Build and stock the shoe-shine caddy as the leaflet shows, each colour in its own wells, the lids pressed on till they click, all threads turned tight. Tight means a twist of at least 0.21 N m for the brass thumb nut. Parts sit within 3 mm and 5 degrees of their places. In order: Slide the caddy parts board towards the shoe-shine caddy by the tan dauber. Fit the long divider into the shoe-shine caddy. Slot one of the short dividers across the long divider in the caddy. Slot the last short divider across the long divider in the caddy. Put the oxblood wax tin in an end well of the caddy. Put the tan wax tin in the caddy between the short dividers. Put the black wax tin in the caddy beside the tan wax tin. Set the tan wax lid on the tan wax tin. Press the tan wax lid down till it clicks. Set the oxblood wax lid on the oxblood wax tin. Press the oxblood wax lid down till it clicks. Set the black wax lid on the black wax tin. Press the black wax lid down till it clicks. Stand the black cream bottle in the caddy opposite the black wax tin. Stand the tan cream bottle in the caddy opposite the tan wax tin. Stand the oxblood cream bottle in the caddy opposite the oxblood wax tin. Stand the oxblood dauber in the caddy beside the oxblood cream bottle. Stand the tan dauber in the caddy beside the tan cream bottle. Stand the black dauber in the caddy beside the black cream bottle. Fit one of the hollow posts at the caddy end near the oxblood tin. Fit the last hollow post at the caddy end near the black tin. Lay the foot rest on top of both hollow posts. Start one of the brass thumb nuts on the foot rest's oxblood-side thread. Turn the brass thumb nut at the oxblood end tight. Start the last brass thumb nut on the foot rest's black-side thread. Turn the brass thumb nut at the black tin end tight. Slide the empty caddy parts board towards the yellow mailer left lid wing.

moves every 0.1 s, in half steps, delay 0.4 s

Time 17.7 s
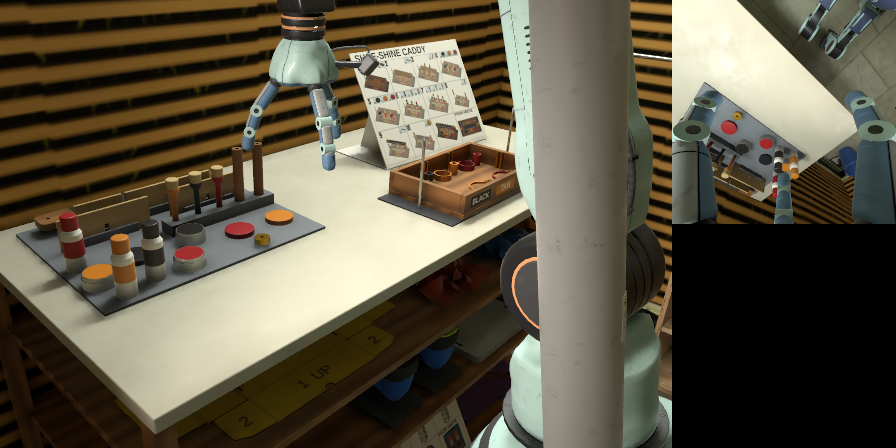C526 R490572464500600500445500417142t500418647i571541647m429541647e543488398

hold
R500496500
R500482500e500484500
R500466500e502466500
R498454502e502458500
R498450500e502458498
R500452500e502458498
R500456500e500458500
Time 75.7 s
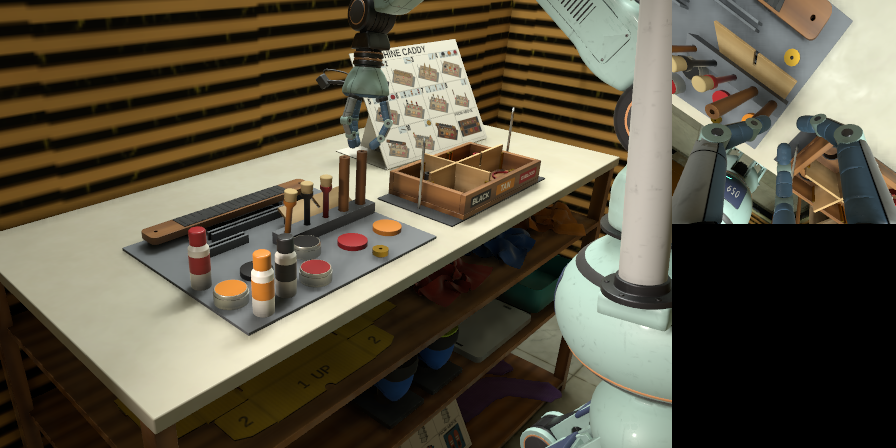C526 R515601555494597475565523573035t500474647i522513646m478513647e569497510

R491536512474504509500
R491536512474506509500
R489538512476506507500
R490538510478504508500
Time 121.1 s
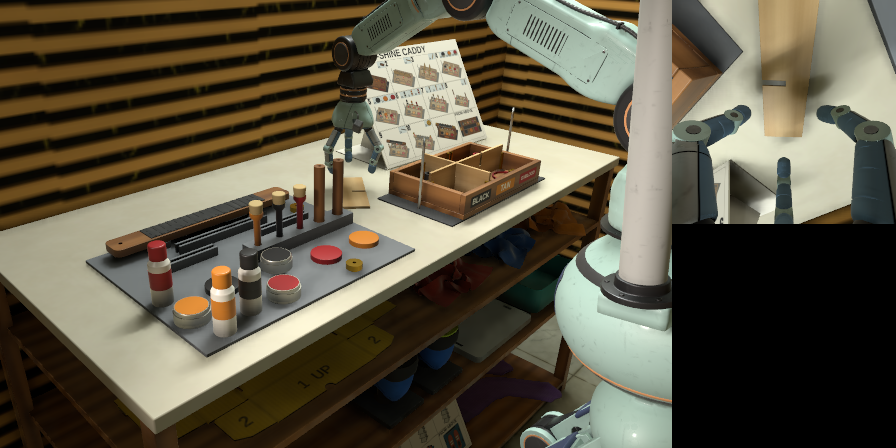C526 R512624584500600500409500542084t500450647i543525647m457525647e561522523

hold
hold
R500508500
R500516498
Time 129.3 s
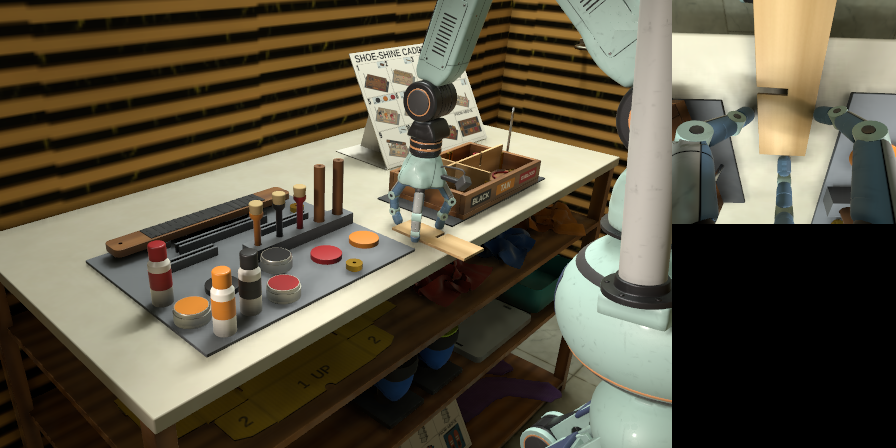C526 R543632523499600500405499470076t500454647i540523646m460523647e569489500

R508500491
R506500493
hold
hold
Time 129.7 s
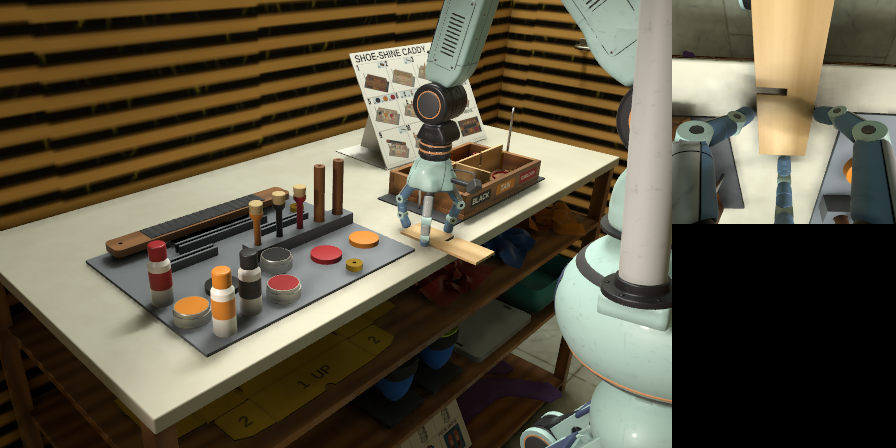C526 R547632519499600501405499469076t500454647i540523646m460523647e570487499

hold
R498494502
R497486504
R498478502
R500474500500500498500t500506500i495497500m505497500
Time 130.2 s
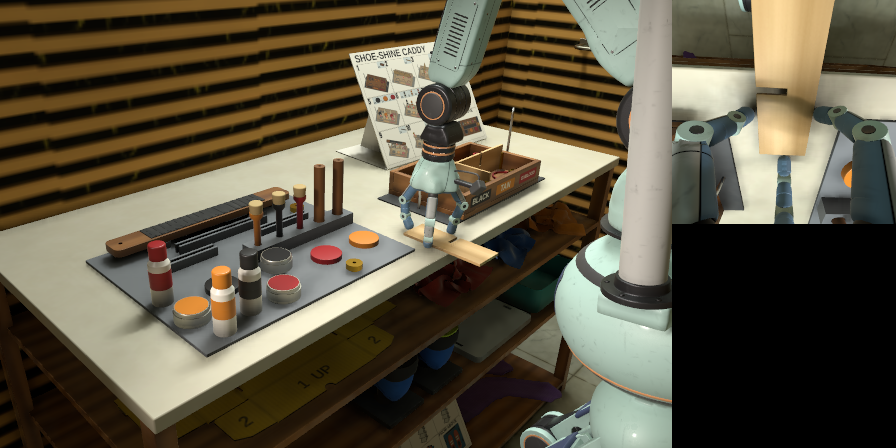C526 R548632517499600500405499468076t500454647i540523646m460523647e570487499

R503476495509504494500t500512500i489494500m510494500
R506480489521508488500t500512500m510494500
R506480483526510485500t500513500i490495500m510494500
R506478479528512485500t500511500i490494500m511494500
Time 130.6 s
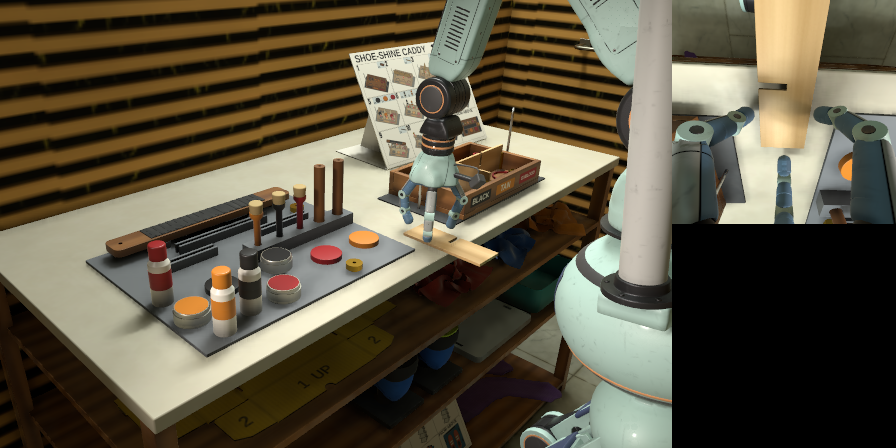C526 R548628518499600501405499468076t500454647i540523646m460523647e572485497

R507476475530512486500t500505499i494497499m506497499
R508478469531512486500t500503500i498499500m502499500
R508482463530512486500t500504499i496498499m504497499
R507486458530512486500t500512496i487493495m513492495
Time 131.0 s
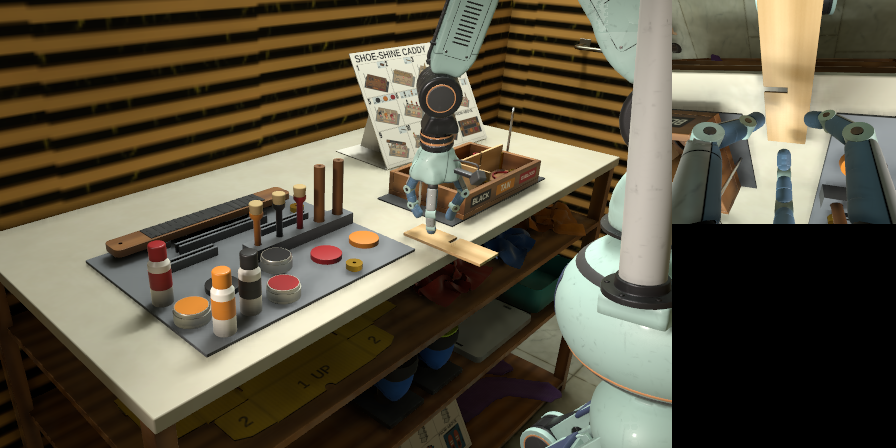C526 R549624515509598515404512475049t500469647i529516646m471517647e572481490

R507492457530512486500t500501500i499499500m501499500
R508496453528514485500t500507498i492495497m508495497
R506502450528514485500t500495502i504503503m495503503
R504508452528512485500i503502502
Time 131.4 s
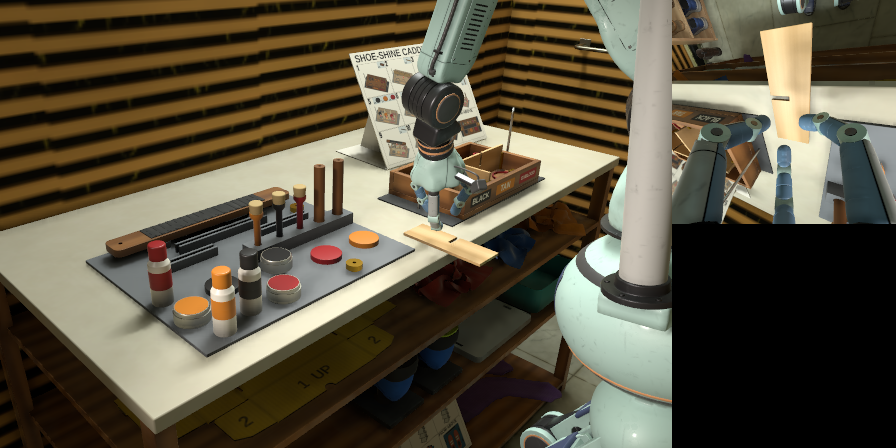C526 R551619509521591536405527487036t500475646i523513646m477513646e569480481

R503514456530512486500
R505520458530512486500
R505524464528512485500
R504528470528512485500
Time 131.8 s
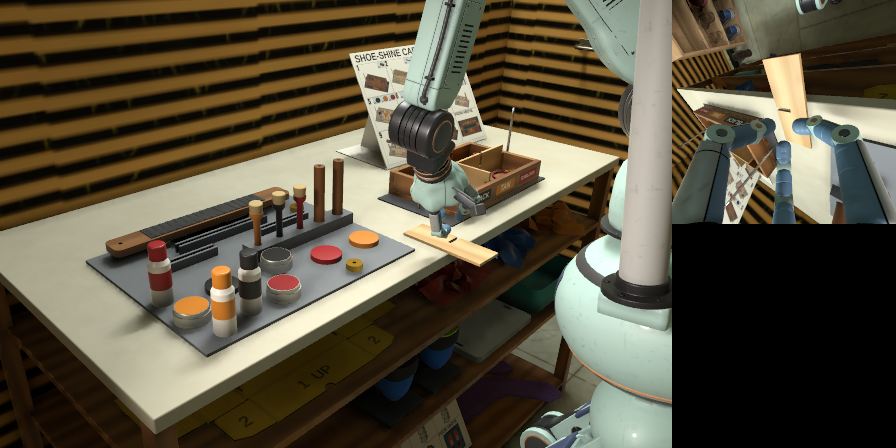C526 R553618499534578552408538503026t500479645i518510645m482510645e559484471

R502532478528512485500
R501536484528512485500
R502536492528512485500
R502536498528512485500
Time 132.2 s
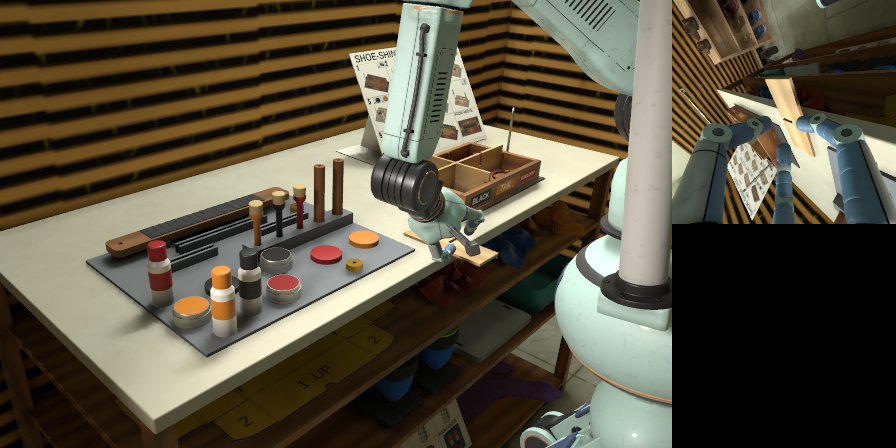C526 R554622491547561564413545521033t500476646i521512646m479512647e544497461

R504534503518506491500
R503530507507502497500
R501516506
R502506502
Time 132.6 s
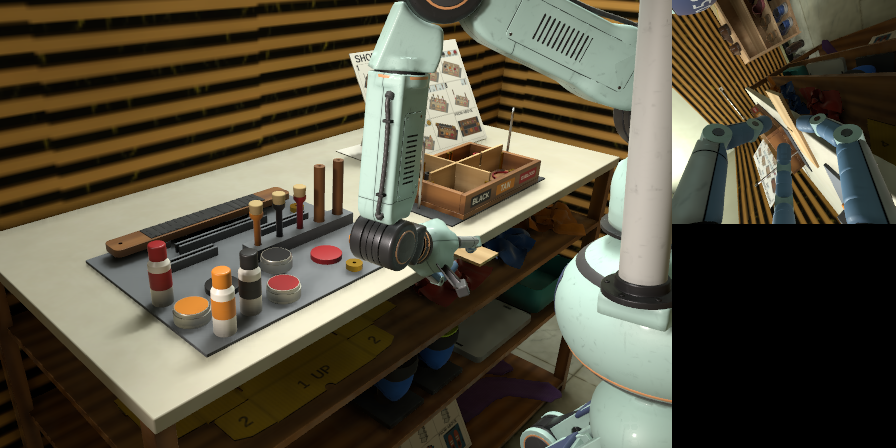C526 R555629488559540570421548538033t500476646i521512646m479512647e532515454

hold
hold
hold
R504500509
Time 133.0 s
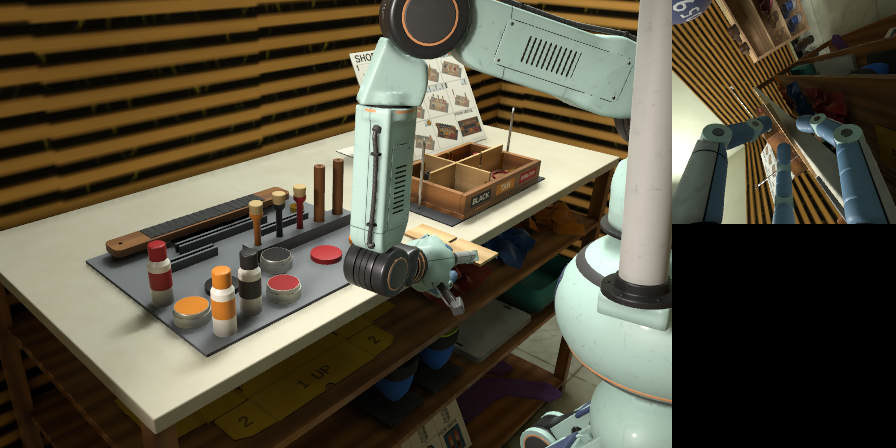C526 R556634489562534571424548543033t500476646i521512646m479512647e528526454

R509500518
R512500523500498500500
R514500523
R516500522
R516498520
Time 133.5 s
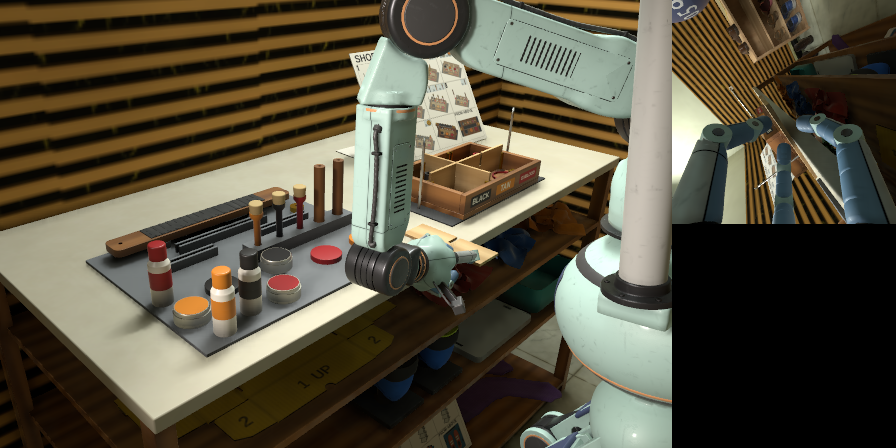C526 R556634489561534571423548543033t500476646i521512646m479512647e528526454

R515500517
R511500515
R507500507
R502500502
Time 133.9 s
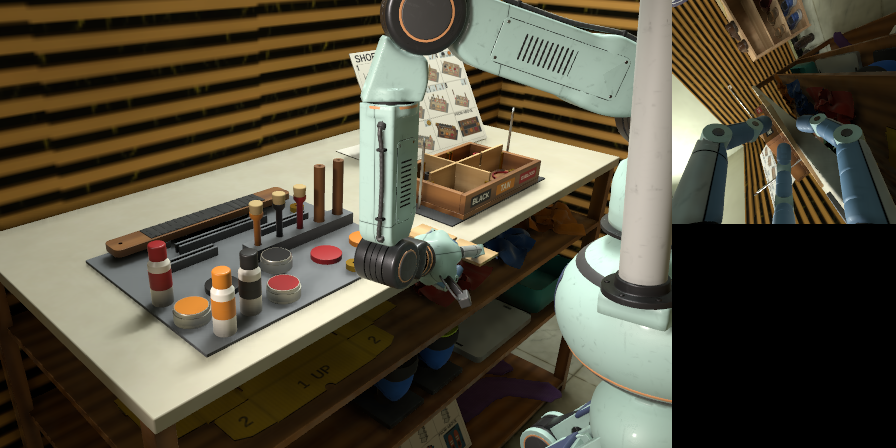C526 R560634495561534571423548542033t500476646i521512646m479512647e528526458

hold
Rt500504500i496498500m505497500
hold
Rt500504500i496498500
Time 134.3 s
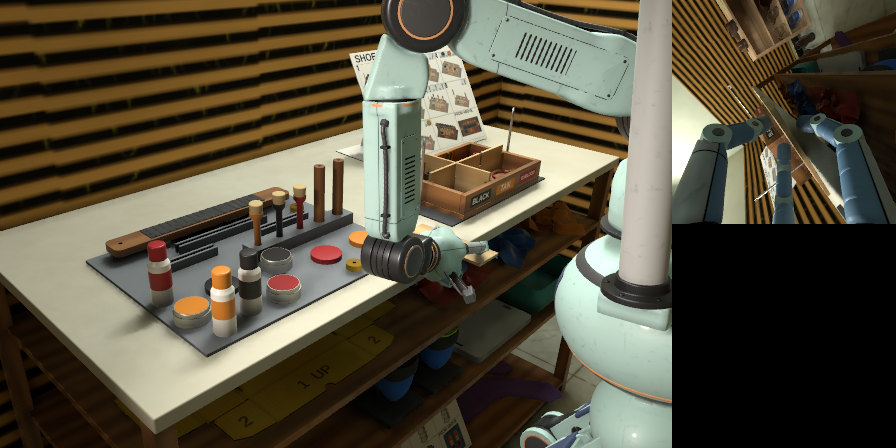C526 R562634497561535572423548542033t500476646i521512646m479512647e528525461

Rt500504500i496497500m505497499
Rt500504500i496497500m505497499
Rt500504500i496497500m505497500
Rt500504500i496498500m504498500
Rt500504500i496498500m504498500
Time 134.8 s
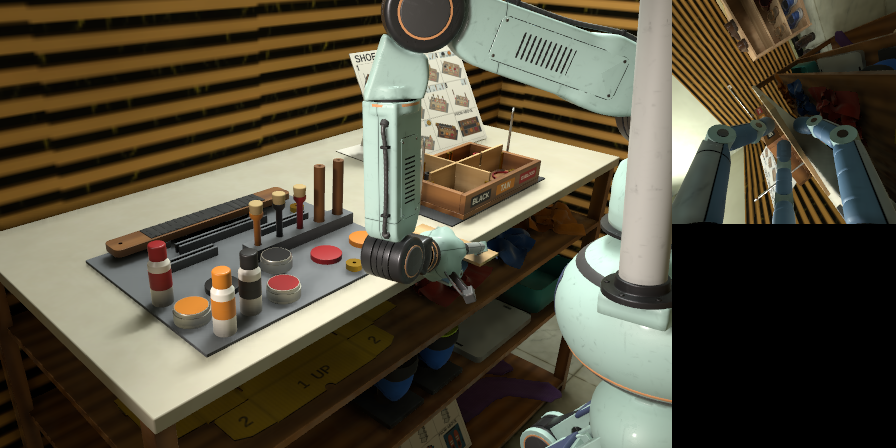C526 R562634497561534572423548542024t500480646i518511646m483510647e528525461

Rt500504500i496498500m505498500
Rt500504501i499500500m505498500
Rt500504500m506498499
Rt500505500i500500499m507497499
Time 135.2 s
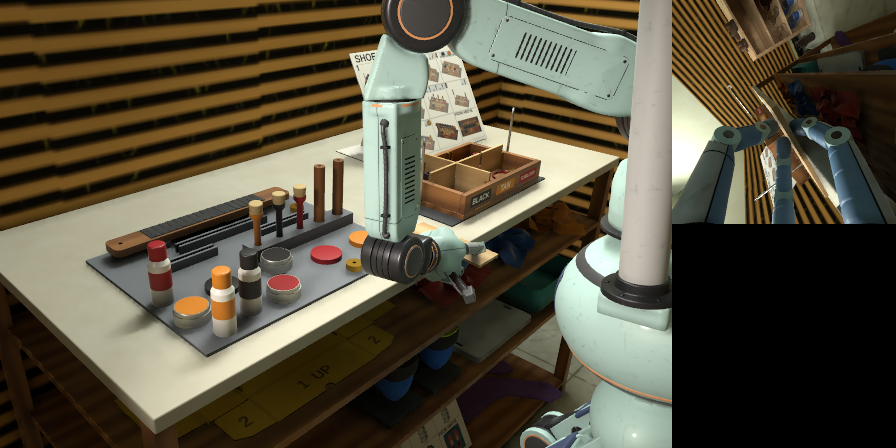C526 R562634497561534572423548542014t500485646i514508647m487507647e528525461

Rt500506500m507497499
Rt500505500
Rt500502499i495497498m505499497
Rt500505496i490494495m510496494
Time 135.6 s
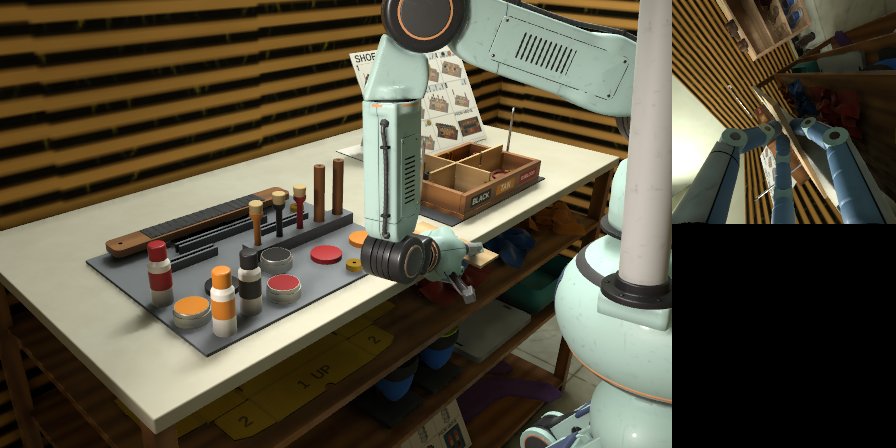C526 R562634497561534572423548542009t500489647i514508648m490505648e528525461

Rt500509494i485491492m515493490
Rt500510494i484491491m517493489
Rm517493490
Rt500506497i489494495m512496494
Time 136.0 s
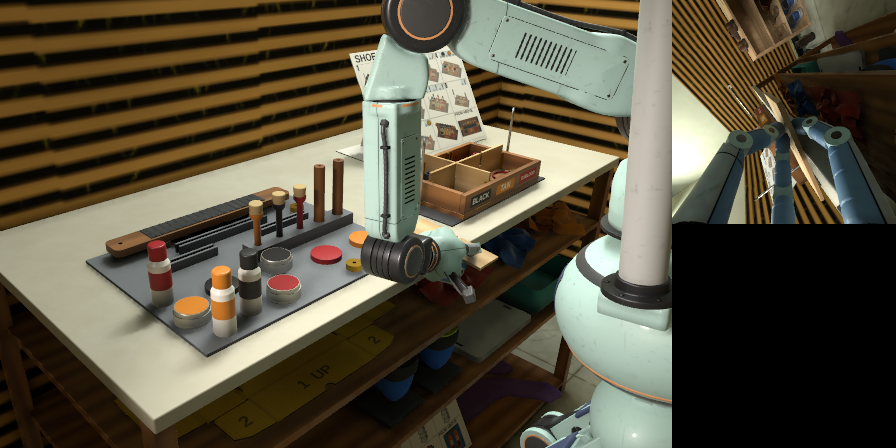C526 R562634497561534572423548542006t500493647i514508647m492503648e528525461

hold
hold
R500496500t500510494i484491490m517493489
R500490500t500513492i480489487m521491486
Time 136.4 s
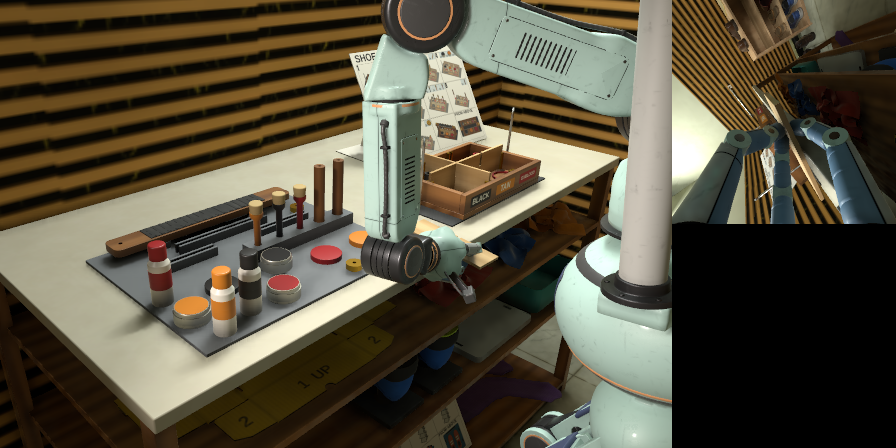C526 R562634497561534572423548542003t500494646i513507647m492502647e528525461

R500484500
R500480500t500513492i481489488
R500474500m521490486
R500470500498500502500
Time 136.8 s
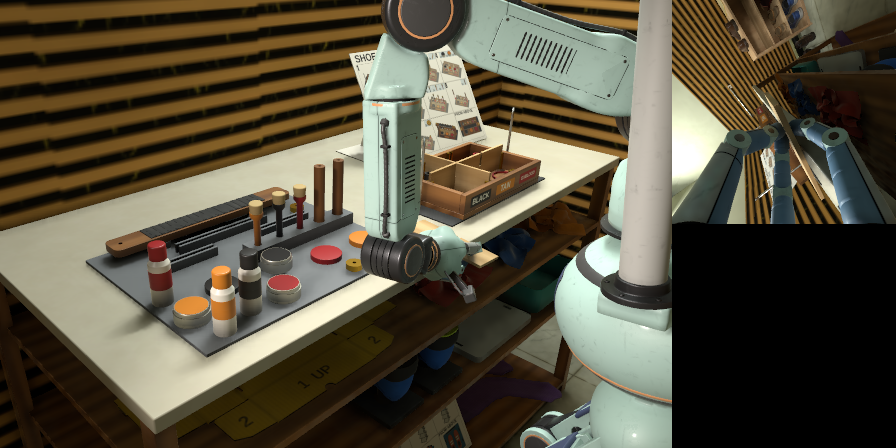C526 R562633497561534572423548542003t500494646i512507647m492502647e528525461

R500468500490500510500
R502464502480500518500
R501462506475500521500t500514492i481488488m521489485
R500458510473500523500
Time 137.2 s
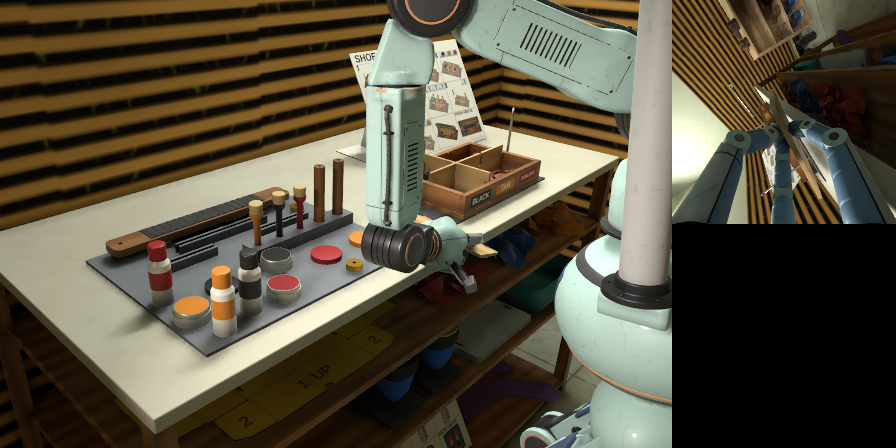C526 R562628497561535571423548542001t500494645i511507646m493502647e530521461

R497456514473500523500t500513493i482489489m520490486
R497456516473500523500t500514492i481488488m521490485
R496458520473502523500t500513492i482489489m520490486
R493458525473502523500
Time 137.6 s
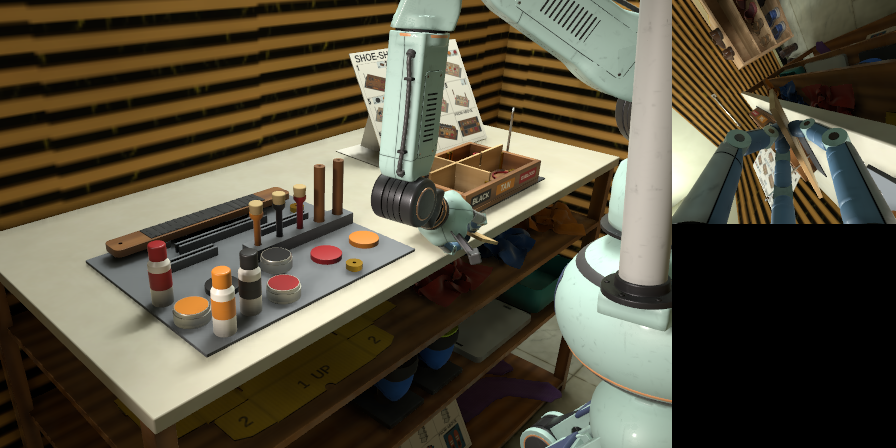C526 R561621498554553565417543535001t500494646i511507646m493502647e539504464

R492460529473500523500
R490464529475500523500
R489468532475500523500
R489474532473500521500
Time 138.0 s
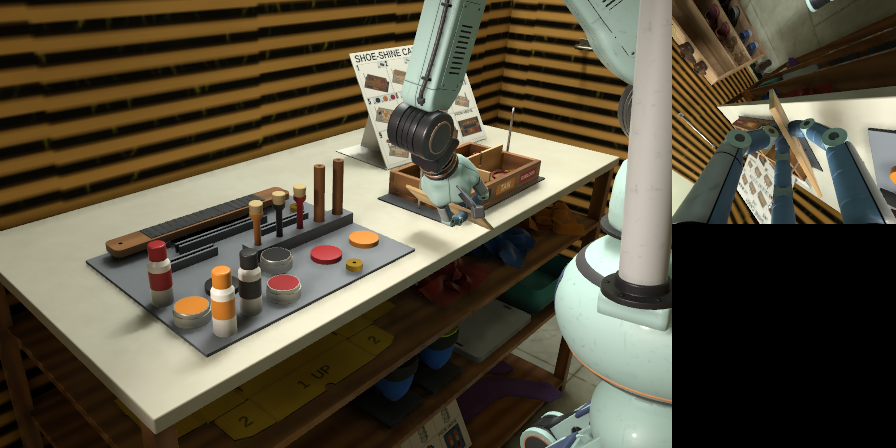C526 R560612502543575551410534527001t500494646i511507646m493502647e558484471

R487478532473498521500
R487480532475498523500
R487484532474500525500
R488490530475500523500
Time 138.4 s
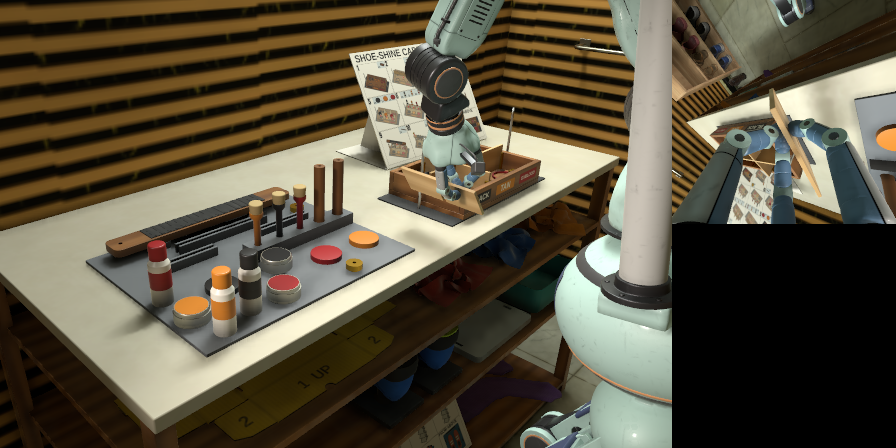C526 R558605508529590534405522521001t500494646i511507646m493502647e578473475

R488494526473498523500
R491496523475498521500
R495498513485500513500
R497500504
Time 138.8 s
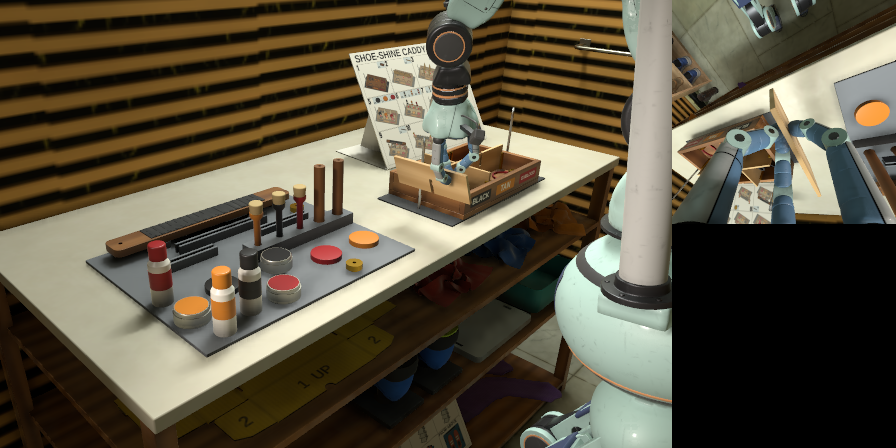C526 R555601513514598517402511518001t500494646i511507646m493502647e589469477

R498500500500500502500
hold
hold
R500484498
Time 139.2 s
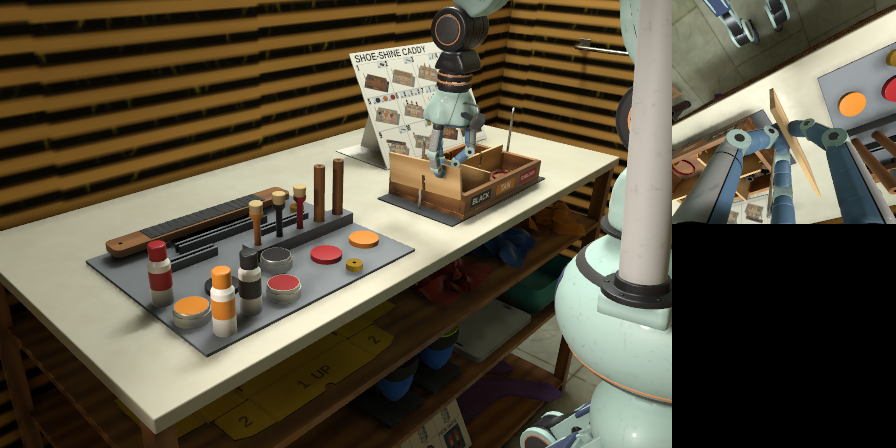C526 R553601518500600500402499517001t500494646i511507646m493502647e592469480

R502464500
R505446505500498500500
R510436512500498502500
R516430524
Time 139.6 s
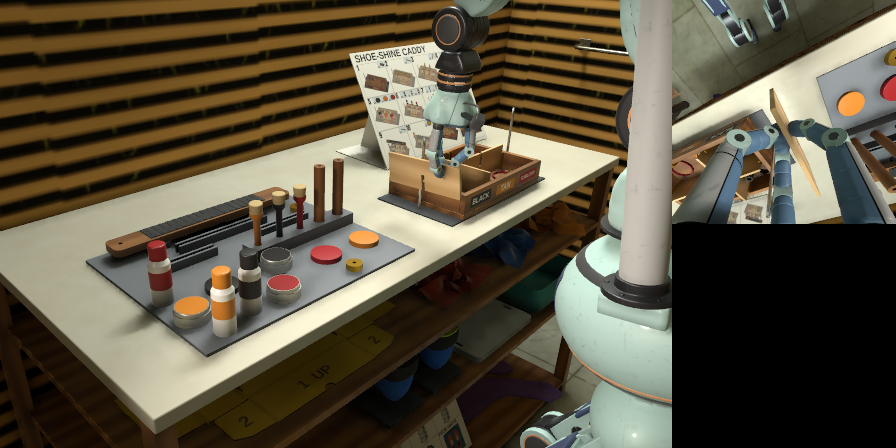C526 R552600518499600500402499518001t500494646i511507646m493502647e592469480

R525430536500498502500t500514492i481488488m522490485
R535446550500498502500t500516490i478487485m524488482
R542462564500498502500t500518489i476485483m526487480
R548480575501498504500t500519488i475485482m527486479
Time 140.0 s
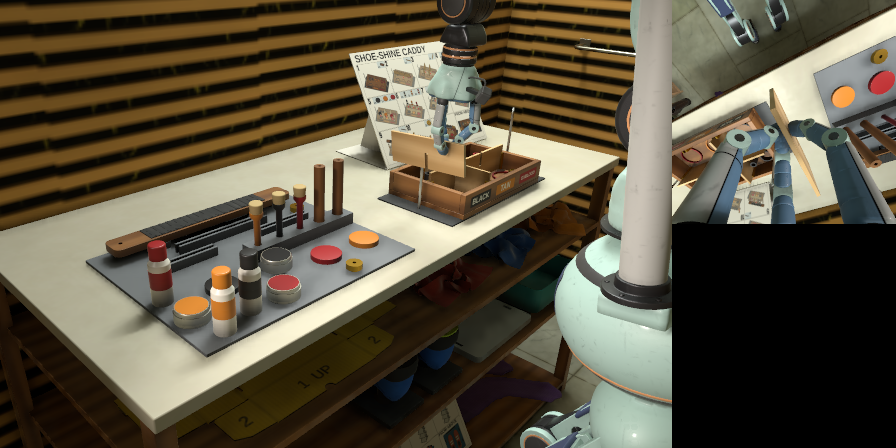C526 R554588520498600500401498517001t500494646i511507646m493502647e599466474

R554496583
R558512585500500502500
R556524585500498502500
R556530585502498502500
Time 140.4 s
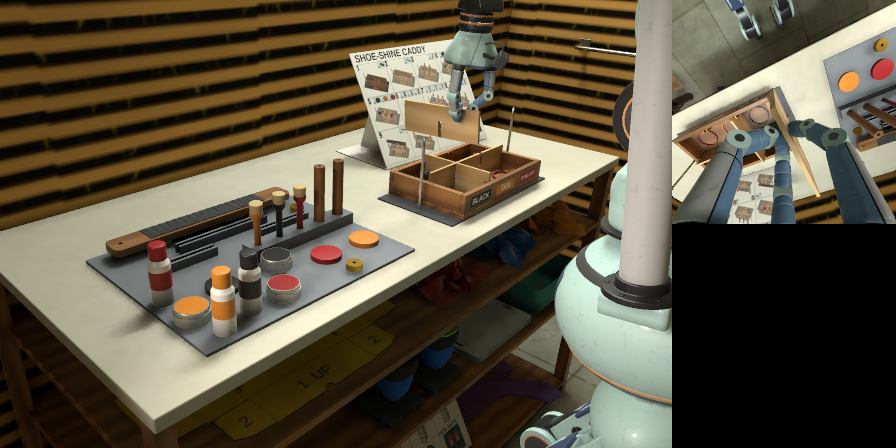C526 R562577532495600500401495515001t500494646i511507646m493502647e604465471

R556532585502498502500
R556534583501498504500
R556534583
R553534580502500502500
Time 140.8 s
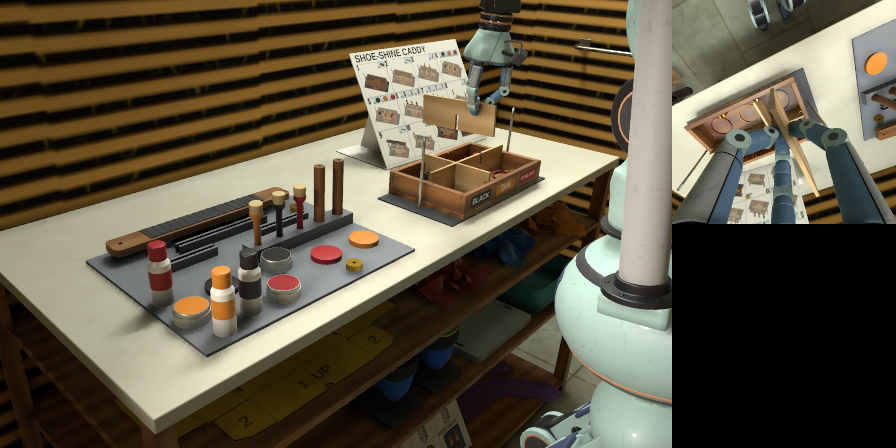C526 R574580550493600499401493514001t500494646i510507646m494502647e602467481

R548534573502498502500
R542538564502498502500
R533542550
R522542533502500502500
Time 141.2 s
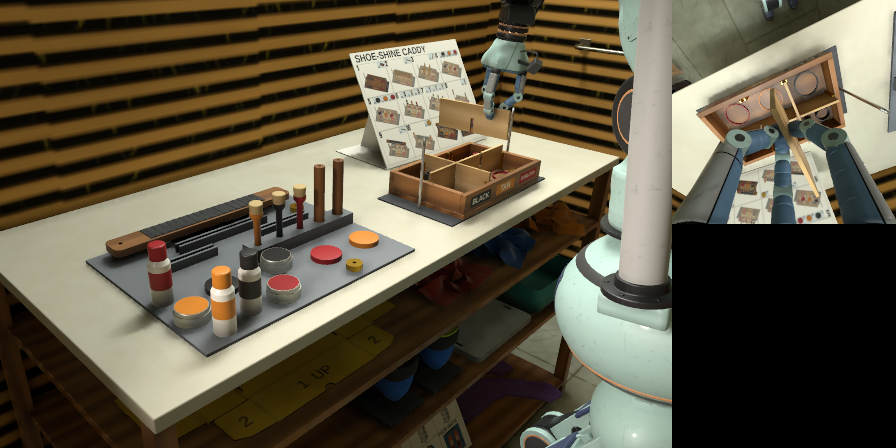C526 R587587568490599499401490513001t500494646i510507646m493502647e602473497

R512538521
R508530510t500517490i478486485m524488482
R504522503t500513492i483489489m520491486
R500510500
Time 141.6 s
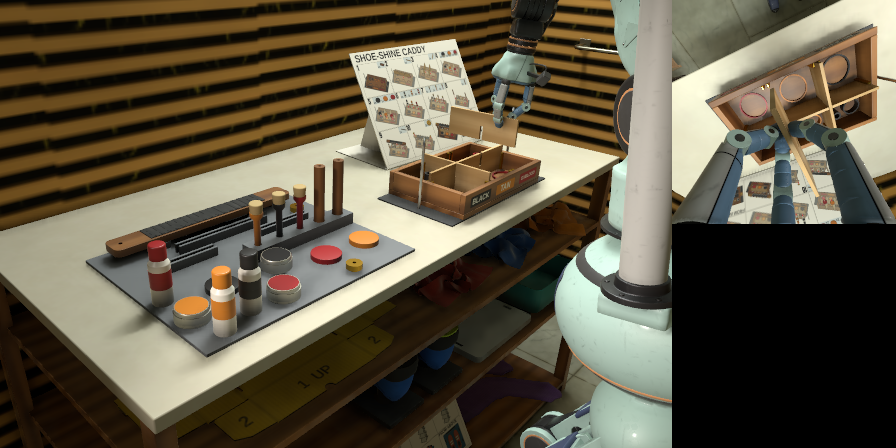C526 R595596581488599498401488512001t500494646i510507646m493502647e604481511

hold
hold
hold
hold
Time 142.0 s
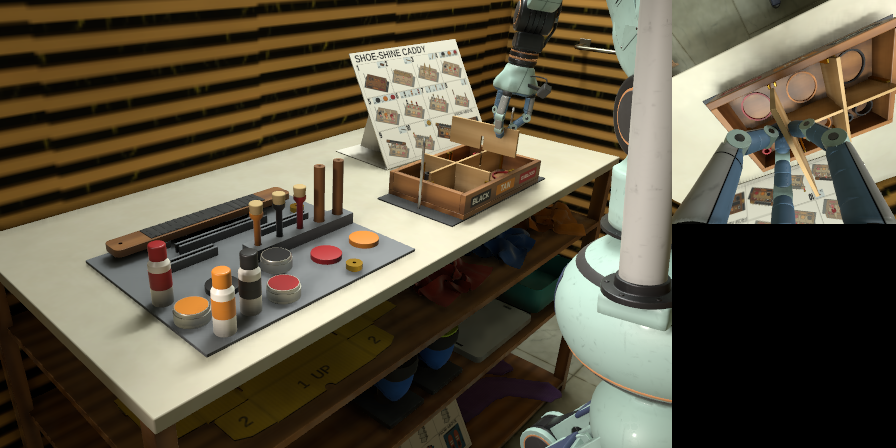C526 R597602583487599499401487512001t500494646i511507646m493502647e605485516

R500502500
R500502500502500500500
R500502500
R500502502504498499500
R498504502
R498508500
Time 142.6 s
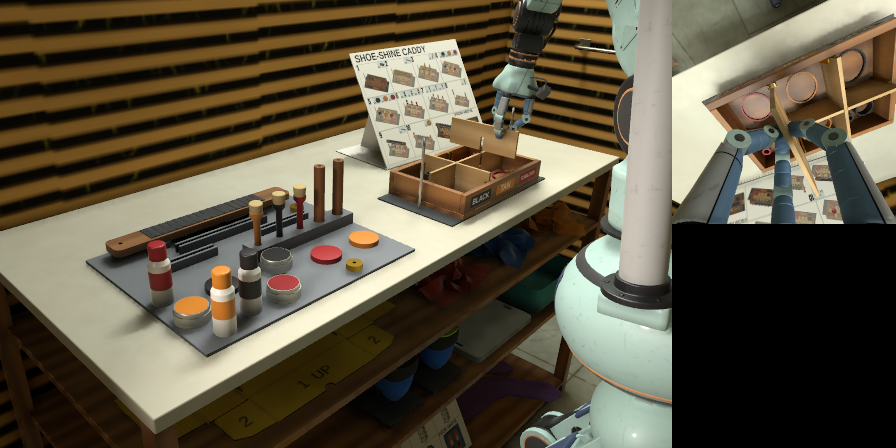C526 R596602583487599499401487512001t500494646i511507646m493502647e605485516

R500510500
R502508500
R500506500
R500506500
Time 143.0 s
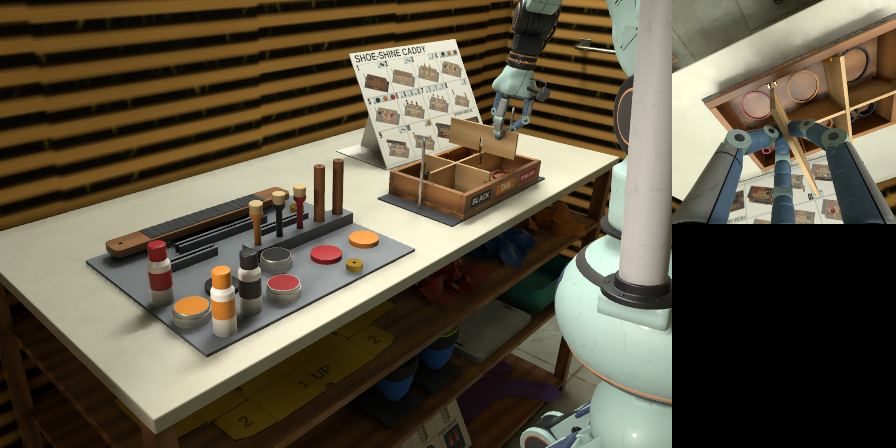C526 R596603583488599501401488510001t500494646i511507646m493502647e605485515

R500508500
R500508500
R500510500
R500512500
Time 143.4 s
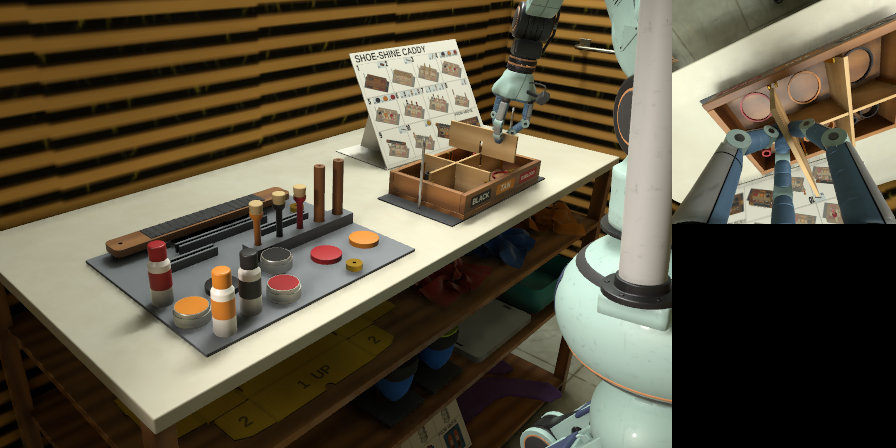C526 R596605583488599501401488511001t500494646i511507646m493502647e605485516

R500512500
R500510500
R500510500
R500512500
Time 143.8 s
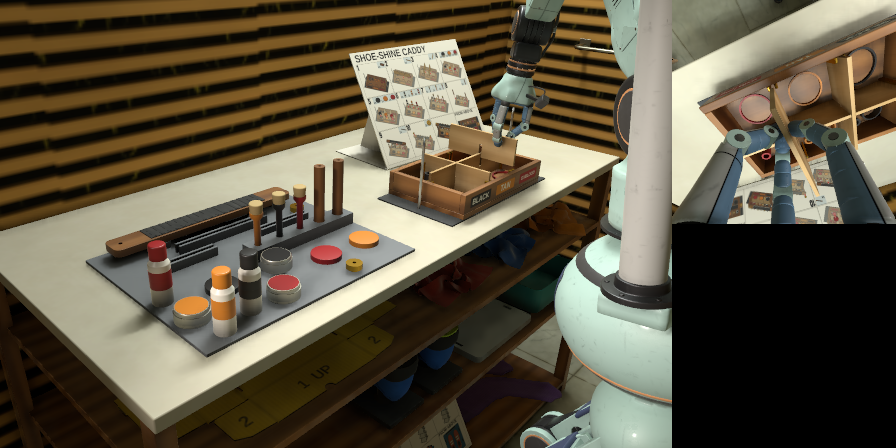C526 R596607583488599501401488510001t500494646i511507646m493502647e605486517

R500512500
R500510500
R500510502t500516491i480488487m523489484
R500512502t500518489i477487484m525488481
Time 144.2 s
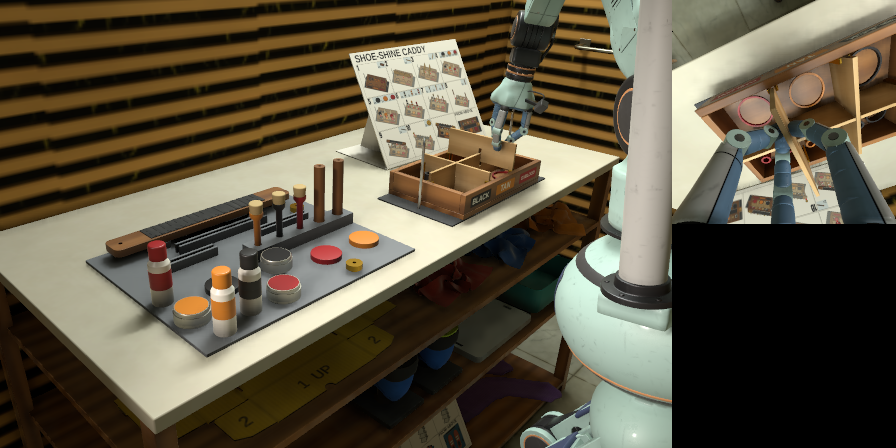C526 R596609583488599501401488510001t500494646i511507646m493502647e605487519

R498514502t500520488i475486482m527487479
R498514502t500520487
R500498502
R497492504
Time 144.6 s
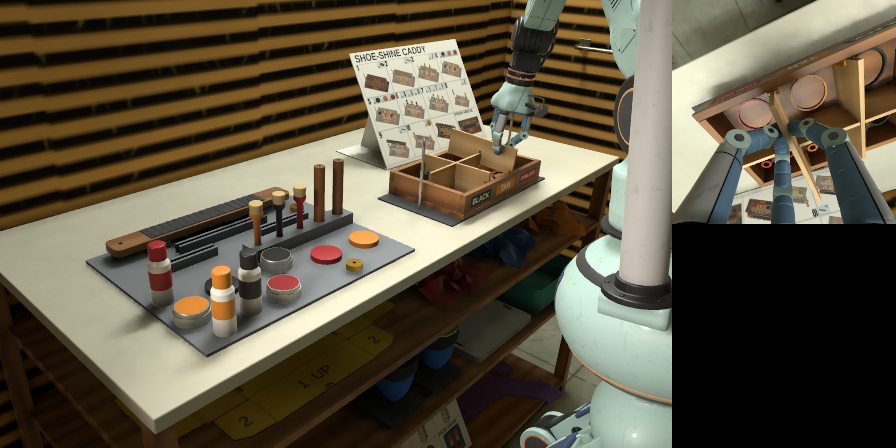C526 R597612583488599501401488510001t500493646i511506646m494501647e605488520

hold
hold
hold
hold
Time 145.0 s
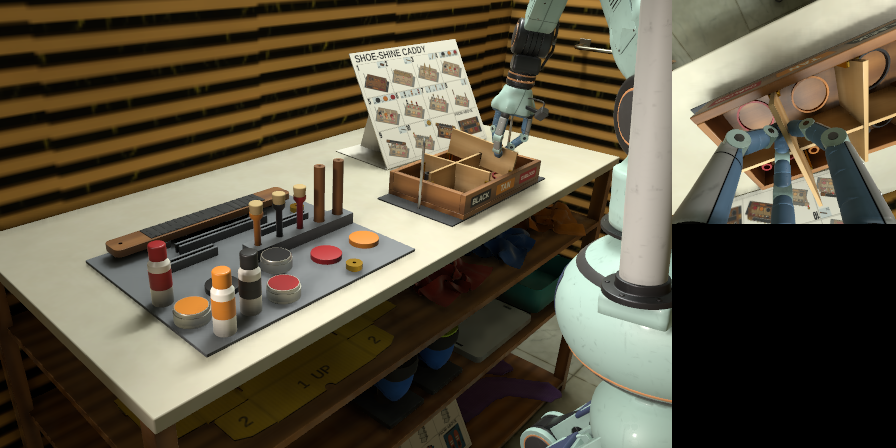C526 R597612583488599501401487510001t500493646i511506646m494501646e605489520

R497486504
R497470504
R498464502
R500464500t500517490i478487485m524489482
R500470500t500513492i483489489m520491486
R500478500
